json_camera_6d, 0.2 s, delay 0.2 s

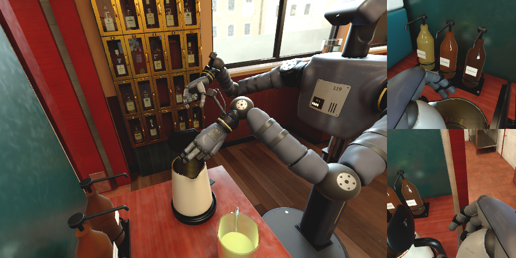R 3 -98 748, 3 96 -27, -100 5 7, 25, tips 15 19 125, 15 74 126, 6 44 74, -10 40 66, -21 39 60. L -13 79 606, -52 57 63, 49 -41 77, 62, tips 15 -8 124, 23 -85 125, 6 -85 125, -10 -40 65, -22 -40 59. Camera 1517, -7 -88 -47
{"right": {"position": [0.003, -0.098, 0.748], "rotation": [-0.079, -0.267, -0.960, -0.996, 0.052, 0.068], "gripper": 0.025, "thumb": [0.015, 0.019, 0.125], "index": [0.015, 0.074, 0.126], "middle": [0.006, 0.044, 0.074], "ring": [-0.010, 0.040, 0.066], "little": [-0.021, 0.039, 0.060]}, "left": {"position": [-0.013, 0.079, 0.606], "rotation": [-0.701, -0.710, 0.067, 0.487, -0.409, 0.772], "gripper": 0.062, "thumb": [0.015, -0.008, 0.124], "index": [0.023, -0.085, 0.125], "middle": [0.006, -0.085, 0.125], "ring": [-0.010, -0.040, 0.065], "little": [-0.022, -0.040, 0.059]}}

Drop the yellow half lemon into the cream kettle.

{"right": {"position": [0.004, -0.098, 0.748], "rotation": [-0.079, -0.267, -0.960, -0.996, 0.053, 0.068], "gripper": 0.025, "thumb": [0.015, 0.020, 0.125], "index": [0.015, 0.075, 0.126], "middle": [0.006, 0.043, 0.074], "ring": [-0.010, 0.040, 0.066], "little": [-0.021, 0.039, 0.060]}, "left": {"position": [0.013, 0.029, 0.564], "rotation": [-0.701, -0.710, 0.068, 0.488, -0.408, 0.772], "gripper": 0.062, "thumb": [0.015, -0.008, 0.124], "index": [0.023, -0.085, 0.125], "middle": [0.006, -0.085, 0.125], "ring": [-0.010, -0.040, 0.065], "little": [-0.021, -0.040, 0.059]}}
